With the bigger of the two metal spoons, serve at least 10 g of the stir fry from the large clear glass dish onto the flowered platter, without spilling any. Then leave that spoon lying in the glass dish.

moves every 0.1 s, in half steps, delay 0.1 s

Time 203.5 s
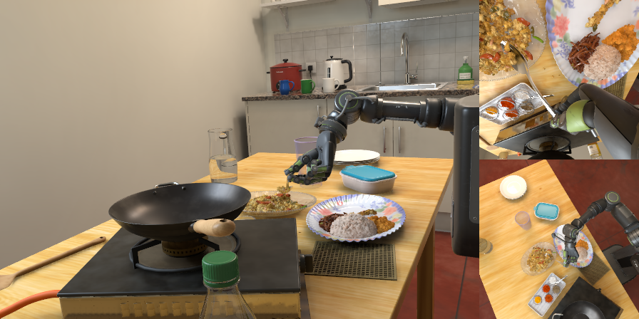C512 R527564505405519473527591467000t516542613i525556611m508555614r488548555l474546551e636539498

R529468473465470511500
R522474481471476508500
R513484487481484504500
R507492493492490502500
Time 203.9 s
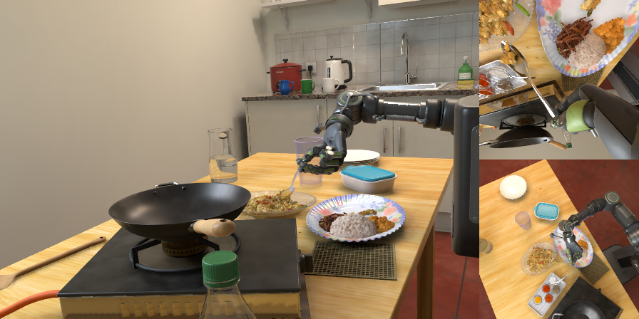C512 R534556499413501450530582450000t516542613i525556611m508555614r488548555l474546551e635539499

R502498497497496501500
hold
hold
R499498497
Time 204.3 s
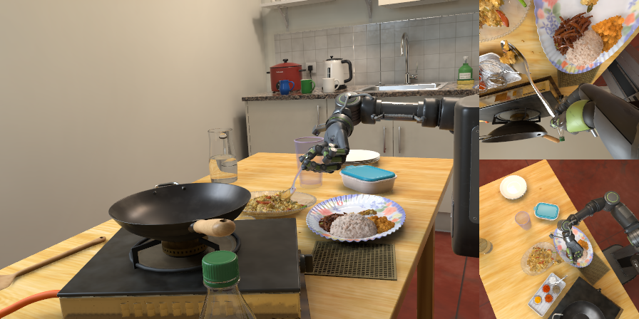C512 R535556498415498447531580448000t516542613i525556611m508555614r488548555l474546551e635537499

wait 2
R499504502
R496512507
R494524513503500499500
R492534516
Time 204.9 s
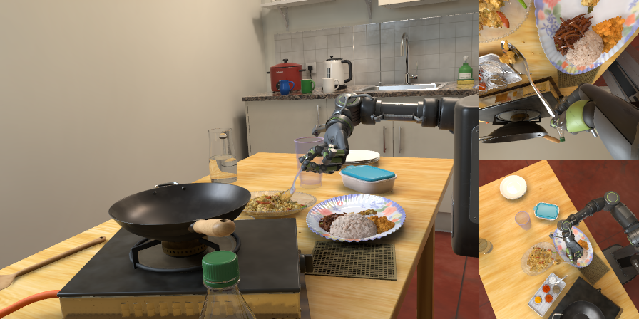C512 R535556498415498447531580448000t516542613i525556611m508555614r488548555l474546551e634537499

R491540521503498499500
R490544522503498499500
R489542524504498500500
R489542521507500500500i499495498m498491495
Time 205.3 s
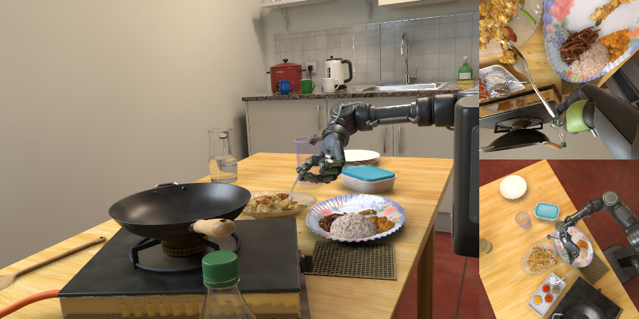C512 R533564502416499446532580450000t516542613i525556611m508555614r488548555l474546551e631533501

R489538521512500503500
R490536522517500506500
R490534522521500509500
R489530524523500508500
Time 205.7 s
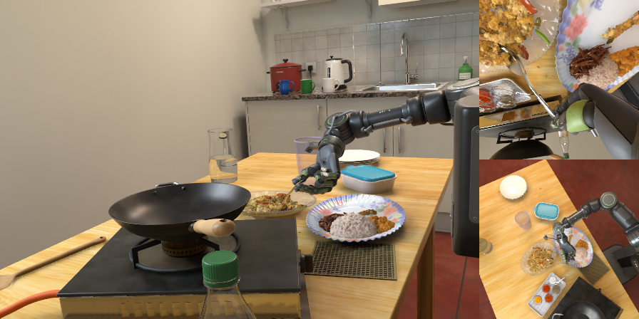C512 R531571507416501445530584455000t516541613i525555611m508554614r488548555l474546551e626529502

R487528527523502508500
R487524532523500508500
R487520532521500509500i500498500
R488516530522500510500
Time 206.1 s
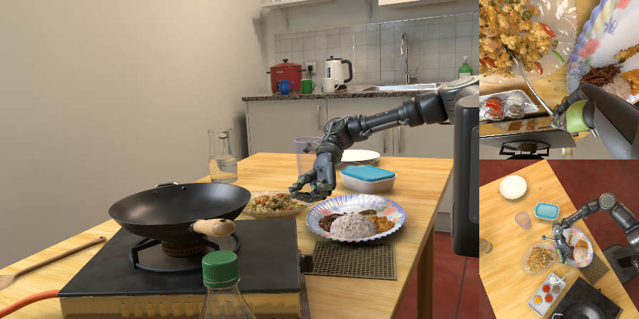C512 R529577512416504446525591468000t515541613i524555611m508554614r488548555l474546551e624528502

R490512522527502510500
R494508513533502512500
R498502503535500513500
R500496496534500514500
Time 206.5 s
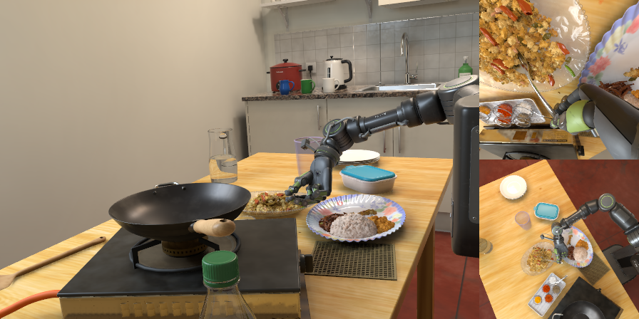C512 R527580517416508447519597484000t516542613i525557611m509555614r488548555l474546551e624528502

R505488489527500513500t503517493i499494498
R505482484522500510500
R504480483516500505500
R501484487509500504500
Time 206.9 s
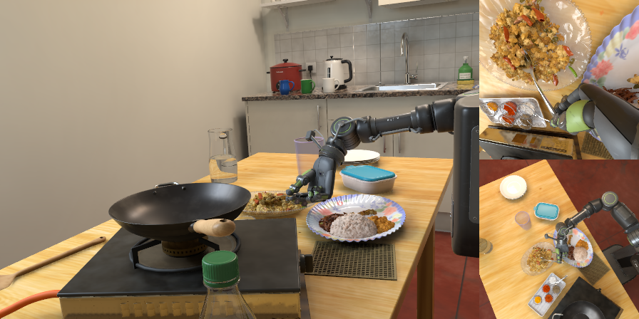C512 R528579516415511449510599503000t517542613i525558612m508554613r488548555l474546551e632535500

R501492491
hold
R501498498
hold
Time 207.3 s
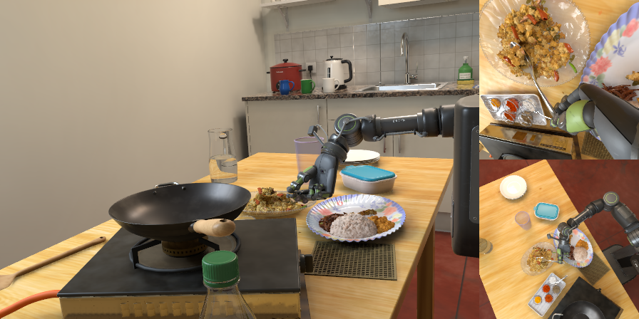C512 R528577514415511449509599507000t517542613i525558612m508554613r488548555l474546551e635539499

hold
hold
hold
hold
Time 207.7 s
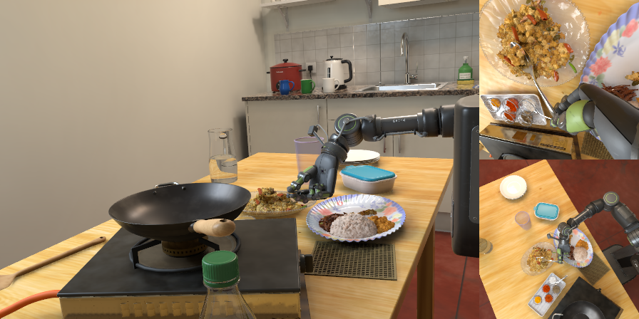C512 R528577514415511449509599507000t517542613i525558612m508554613r488548555l474546551e635539499

hold
hold
hold
hold
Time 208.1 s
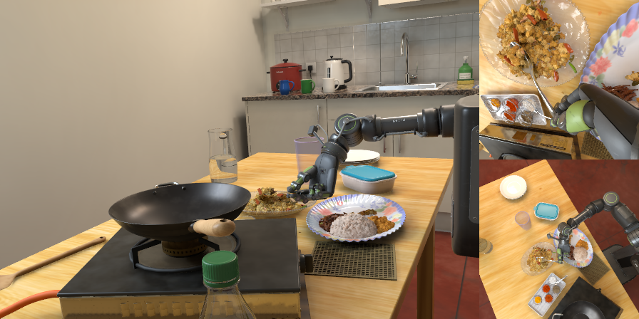C512 R528577514415511449509599507000t517542613i525558612m508554613r488548555l474546551e635539499

hold
hold
hold
Rt501516494
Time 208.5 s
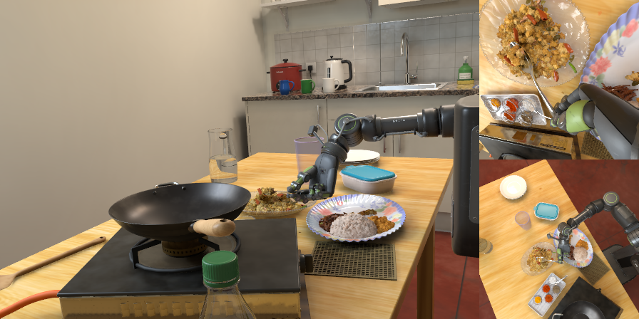C512 R528577514415511449509599507000t517542613i525558612m508554613r488548555l474546551e635539499

hold
hold
hold
hold
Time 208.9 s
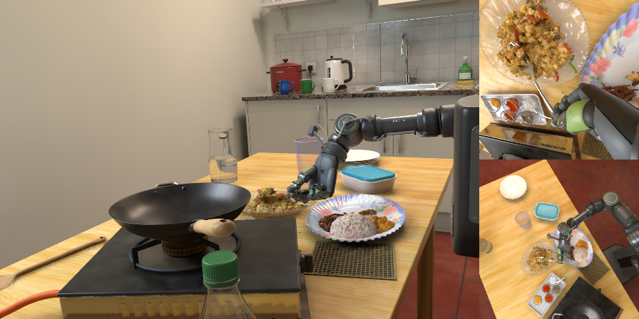C512 R528577514415511449509599507000t517542613i525558612m508554613r488548555l474546551e635539499

hold
hold
hold
hold
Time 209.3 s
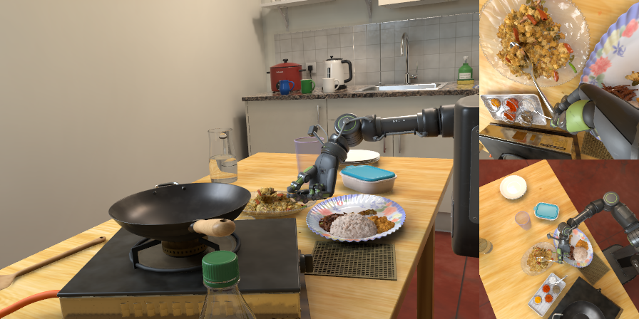C512 R528577514415511449509599507000t517542613i525558612m508554613r488548555l474546551e635539499

hold
hold
hold
hold
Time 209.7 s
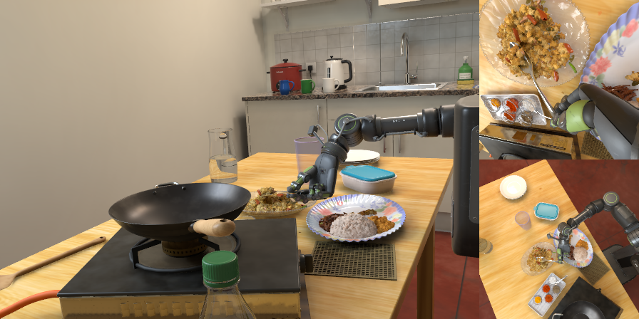C512 R528577514415511449509599507000t517542613i525558612m508554613r488548555l474546551e635539499

hold
hold
hold
R508498495502498501500
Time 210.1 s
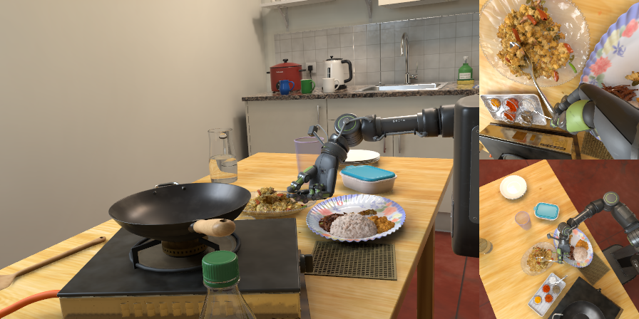C512 R528577514415511449509599507000t517542613i525558612m508554613r488548555l474546551e635539499

R520498494
R539496492502494501500
R555496488499492502500
R571496486499488502500
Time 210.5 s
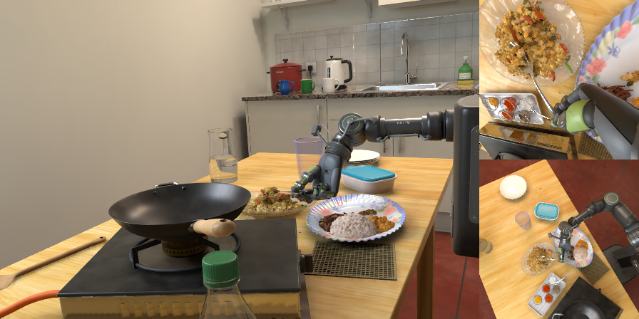C512 R532577514415511448508599508000t517542613i525558612m508554613r488548555l474546551e638543497

R580498483499486502500
R585496483501486503500
R585498483500486504500
R585496483500484504500
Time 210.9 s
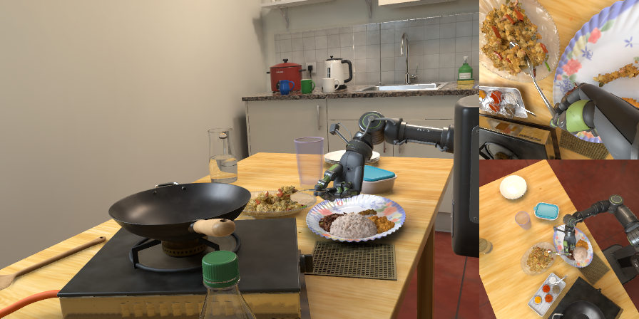C512 R546576511419510441506599508000t516542613i525558612m508554613r488548555l474546551e645554489

R585498483498484503500
R585496483499484502500
R584496485499484502500
R580496487503484499500
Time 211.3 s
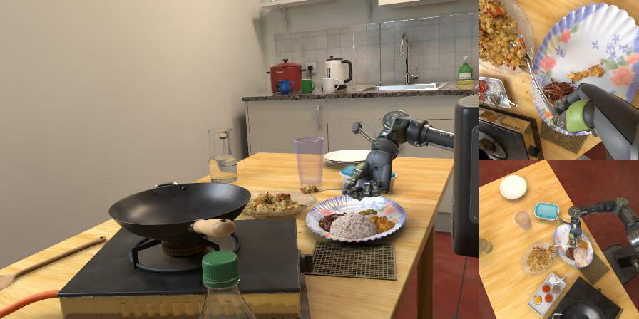C512 R563576508425508434503600508000t516542613i525558612m508554613r488548555l474546551e651561480

R576496492505484492500e520494480
R569496497510482480500e521464497
R561494501515480469500e520440513
R553492506519478460500e514428523
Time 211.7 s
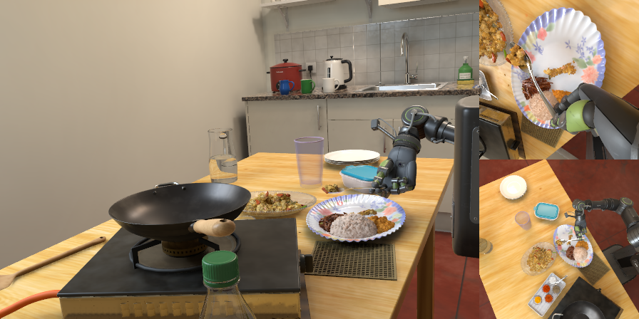C512 R578576507432513428508599511000t516542613i525558612m508554613r488548555l474546551e655560476

R547492509522478455500e507428526
R540492509526478452500e500430526
R532494506527478453500e498434522
R522494502530478453500e493440522
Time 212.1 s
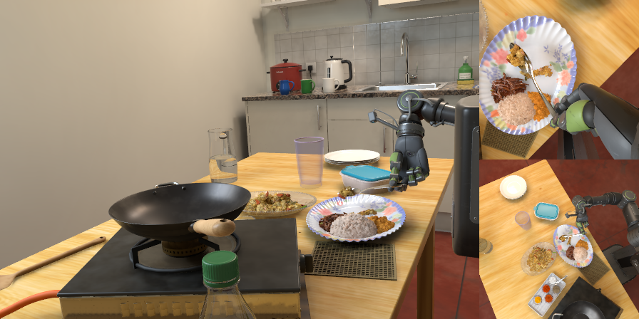C512 R588575509450540424531591527000t516542613i525558612m508554613r488548555l474546551e657547480

R512496500535480453500e488448523
R504496498537482453500e481452526
R499498497540482452500
R496498495539482454500
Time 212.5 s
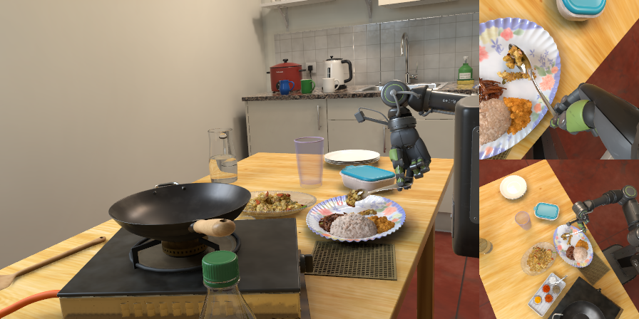C512 R592575509476568431551569550000t516542613i525558612m508554613r488548555l474546551e655536484

R496500495538482456500e469466526
R496500495534484462500e473444520
R496500495527488470500e473442516
R495494497516492482500
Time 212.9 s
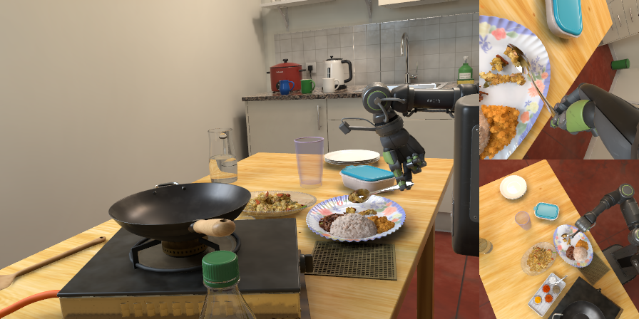C512 R593576509506586449560538571000t516542613i525558612m508554613r488548555l474546551e649529489

R495490497506498494500e491480503
R491486496495504508500i499492497m497492496e503486495
R485484493483508520500
R479480491472512532500
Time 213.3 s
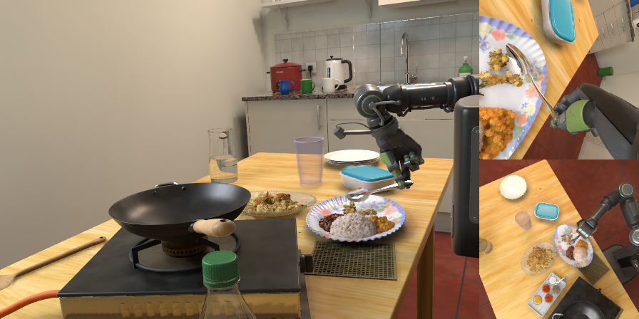C512 R592575509512588455560530574000t516542613i526557612m508554613r488548555l474546551e647524490

R475478491463516543500t503517493i499494498m500494497
R471476493458520547500m501495498
R463476498455520547500
R451478509456518546500m499493497
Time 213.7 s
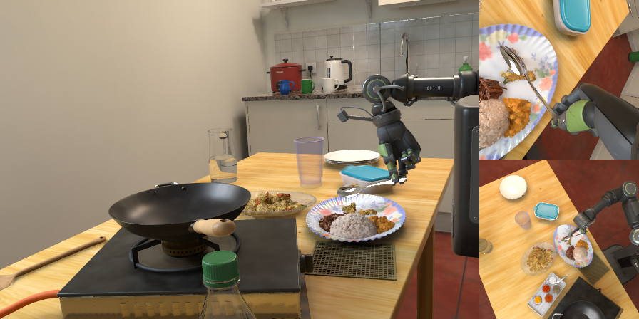C512 R587571507487576437556558559000t516542613i526557611m507555614r488548555l474546551e650524487

R442480520457518544500
R438482527464516538500
R439484528468514534500
R450488523477510525500
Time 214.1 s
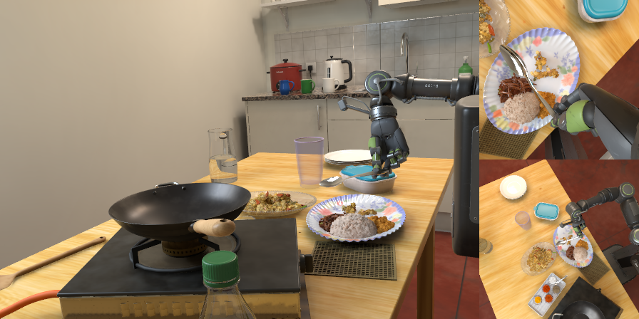C512 R578567509463552423543583535000t516542613i527557612m506555614r488548555l474546551e648527490

R467492514485506516500
R484494506493504507500
R494496501498502503500
hold
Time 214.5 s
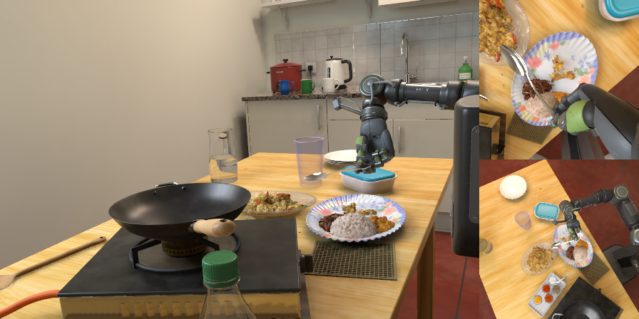C512 R569564513451533419531593520000t516542613i527557612m506555614r488548555l474546551e644530494

hold
R492498497495504497500
R481494497487506494500
R464490496478512490500
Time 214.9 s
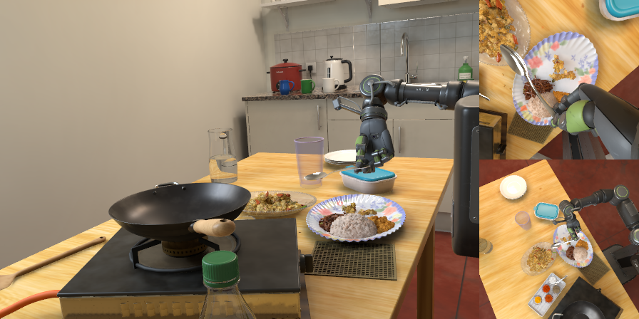C512 R569564513451533419531593519000t516542613i527557612m506555614r488548555l474546551e644530494

R453486499468516487500t502515494i498492497
R444484502462520485500
R438482503458522485500
R436484507458524485500
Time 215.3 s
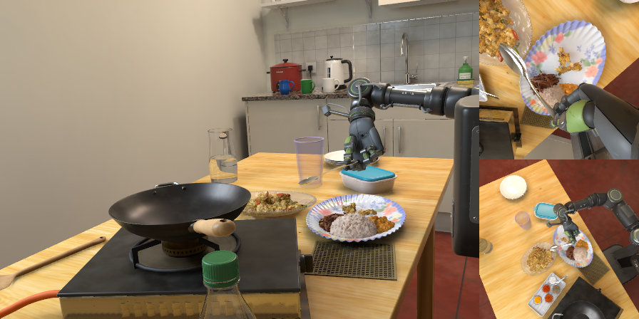C512 R561561513445521419540592497000t516542613i526557611m506555614r488548555l474546551e635533499

R437488509460522484500
R444496514465520487500
R451506516473516490500
R466520516484510495500
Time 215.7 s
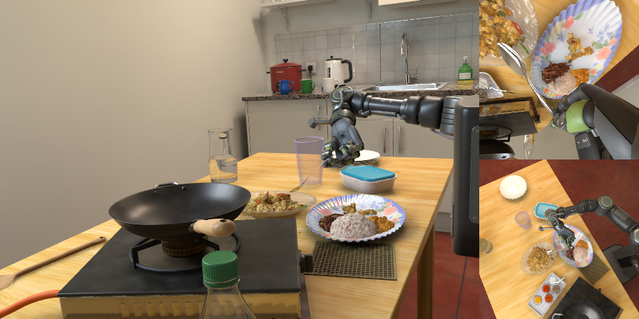C512 R549559516435507424546583468000t516542613i526556611m506555614r488548555l474546551e622538503

R476532515
R483538515
R485540516503502502500
R485540516507502507500
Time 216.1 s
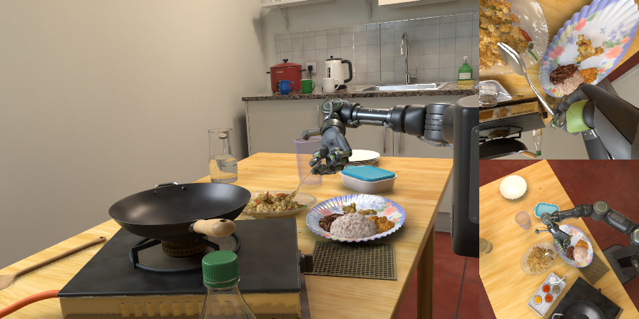C512 R543564519432503426547579460000t516542613i526556611m506555614r488548555l474546551e614540504

R485540516511500509500
R485536516516500512500
R484532518517500514500
R483528520519502515500
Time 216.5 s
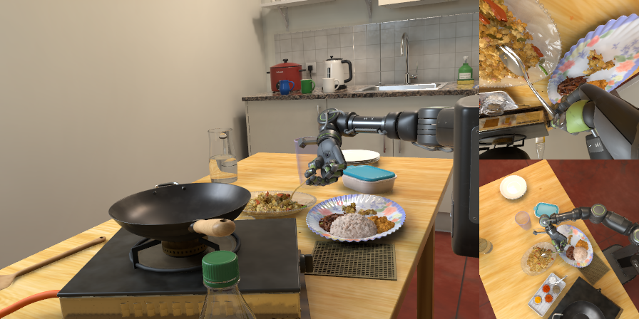C512 R541571522432503427543583464000t515542613i526556611m506555614r488548555l474546551e611542504

R479526522519500515500
R478524524519500515500
R477520525519500515500
R480516523519502515500
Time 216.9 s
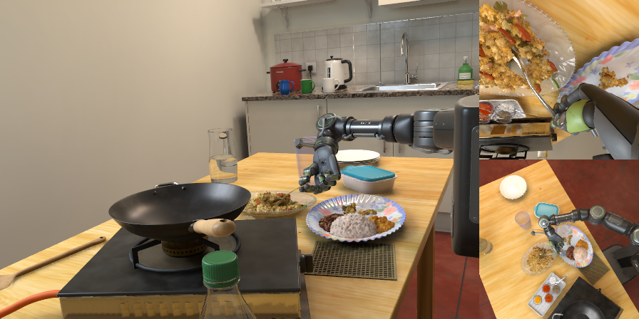C512 R536577527432506427533591476000t515542613i526556611m506555614r488548555l474546551e608543504

R485512516521500518500
R492506509526500522500e534506498
R497502501529500526500
R501496498530500527500
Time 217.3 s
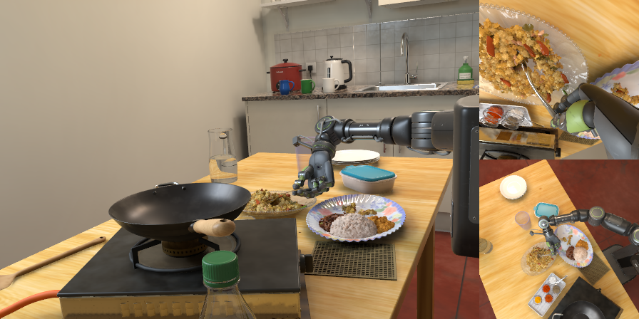C512 R533580531431507428524596486000t516542613i527556611m506555614r488548555l474546551e608544504

R503492495529500526500t503516494i497491497m500494497
R505486492523500520500
R509482487517500514500
R511482486511500509500
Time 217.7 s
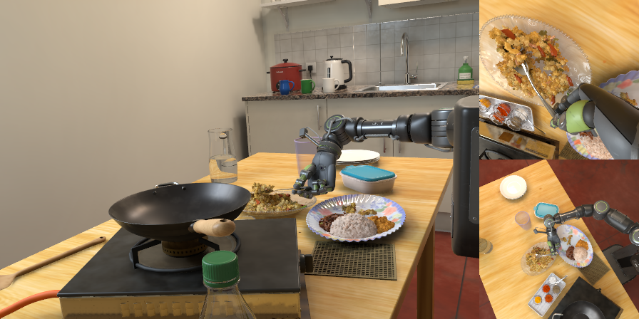C512 R534580530430509430507600506000t516542613i526557611m506555614r488548555l474546551e619543503

R510484488508500505500
hold
hold
hold
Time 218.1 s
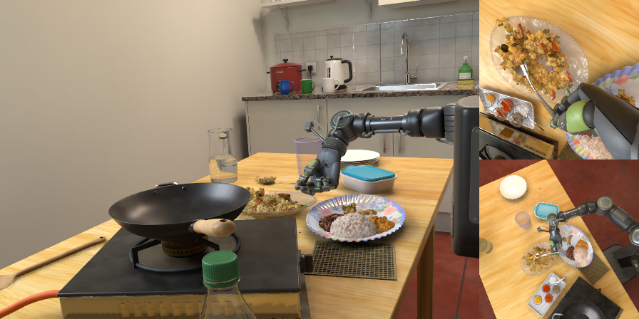C512 R535577528429510430502599512000t516541613i525556611m506555614r488548555l474546551e625540502

hold
hold
hold
hold
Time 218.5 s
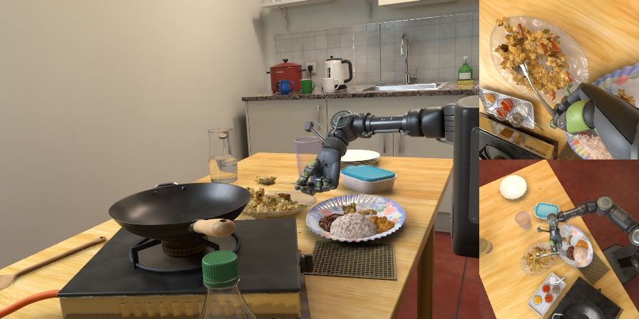C512 R535577529429510430502599512000t516541613i525556611m506554614r488548555l474546551e625540502

R507498493
R518498487499500502500
R536498481497498501500
R553498472
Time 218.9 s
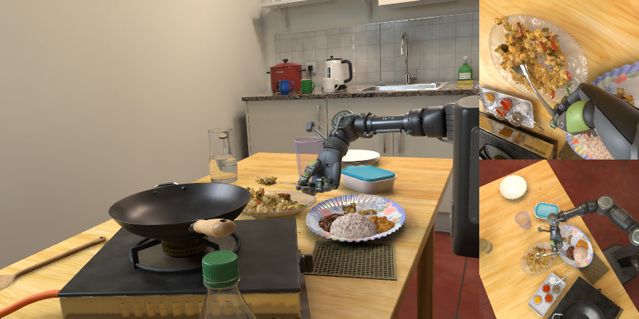C512 R536577528429510430502599512000t516541613i525556611m506555614r488548555l474546551e627539502

R569498466496498500500
R577498461496498500500
R581498459496496500500
R581498459496496500500e552450464
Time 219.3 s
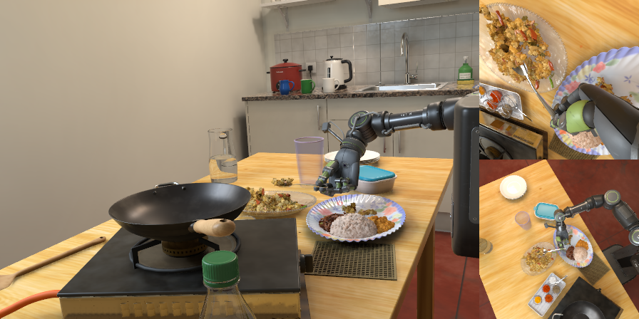C512 R548577522430508429502600509000t516541613i525556611m506555614r488548555l474546551e637533498

R580498461496496500500
R579498465496496500500t502517493
R582496472497496498500
R584494480496496495500e535480463
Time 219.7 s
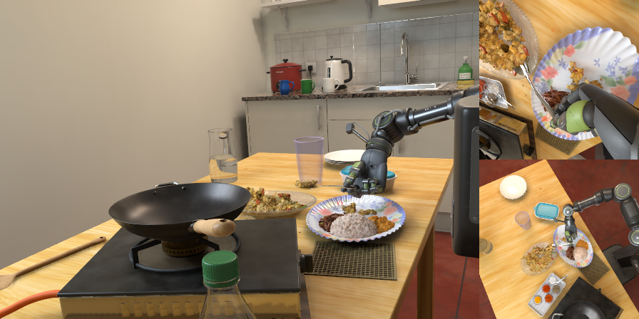C512 R564577515431506428502600506000t516541613i525556611m506555614r488548555l474546551e647524490

R583494489498496492500e535492463
R580494494502496489500e529498469
R573494497509494479500e524492470
R565492499514492471500
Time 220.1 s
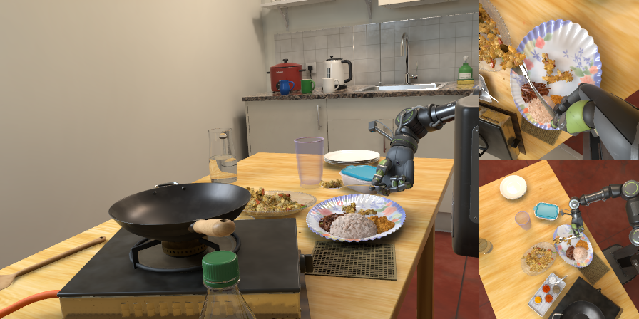C512 R579576513433508426507600505000t515541613i525556611m506555614r488548555l474546551e654522483

R553490499520490461500
R545490500526488455500
R536490499529488452500
R530492498531486451500e494466491
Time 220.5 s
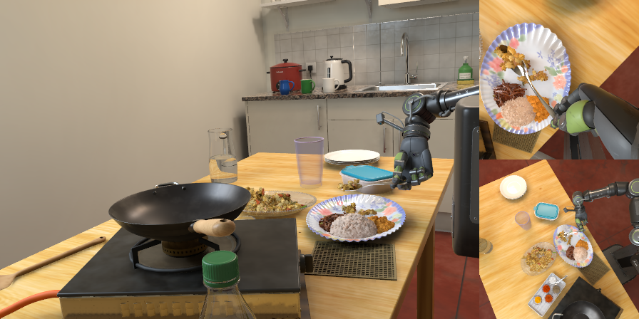C512 R590575513440528425525596516000t515541613i525556611m506555614r488548555l474546551e656518479

R521494497534486451500e490464494
R511496498539484451500e487468499
R504496498540482452500e483474504
R499498497542482453500
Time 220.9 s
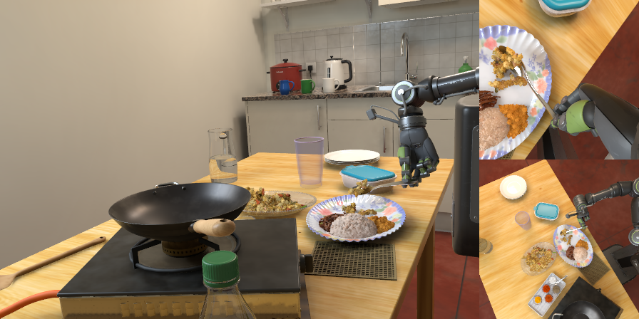C512 R597575513464564432553574541000t515541613i525556611m506555614r488548555l474546551e655511477

R498498496541482455500
R495500497537482457500
R497498498533486464500e473488520
R497498498526488471500
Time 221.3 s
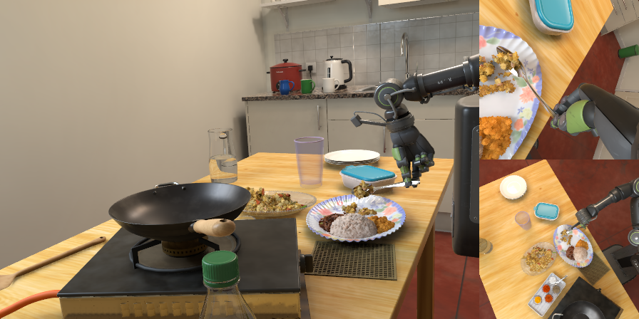C512 R597575513493586449564542564000t515541613i525556611m506555614r488548555l474546551e651508480

R496494495
R494490494502498497500
R487486494490506512500
R483482494479510525500
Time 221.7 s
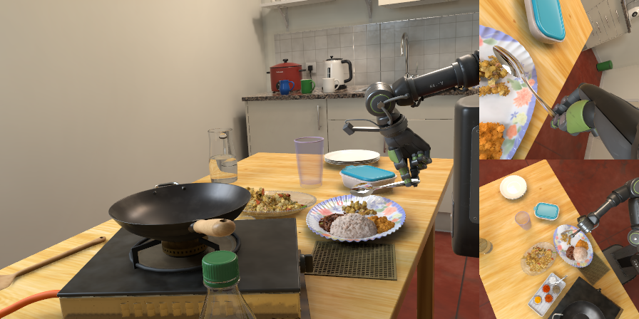C512 R597575513507591459565527571000t515541613i525556611m506555614r488548555l474546551e648507482

R478480490467516536500
R473480490460518543500e518514490
R462480492457518548500e513520499
R454480497458518547500e503524509
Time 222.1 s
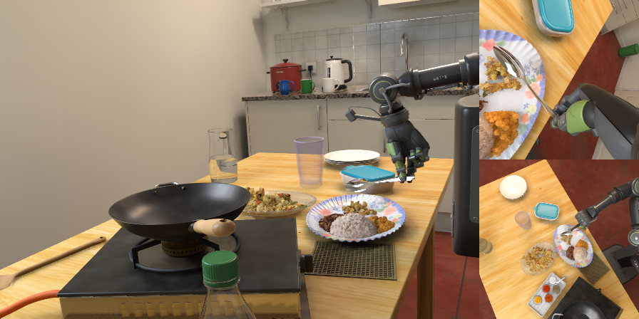C512 R593571511485581444563552558000t515541613i525556611m506555614r488548555l474546551e651510481

R438480503459518542500e492534528
R427482510461516539500e480536539
R420484513466514535500e474542545
R425486514471512531500e473548542
